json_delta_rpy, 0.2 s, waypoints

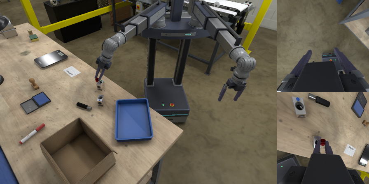R 613 -591 995, 5 -43 -90, -34 -86 39, 15. L 793 170 971, 0 0 -100, 0 -100 0, 80. Camera 1444 -355 1663, -72 2 -69, 2 100 0

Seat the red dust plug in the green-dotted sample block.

{"right": {"position": {"x": -3.0, "y": 14.9, "z": 1.6}, "rotation": {"roll": -0.9, "pitch": 1.1, "yaw": 2.0}, "grip": 0.01}, "left": {"position": {"x": 0.4, "y": -0.9, "z": 0.4}}}
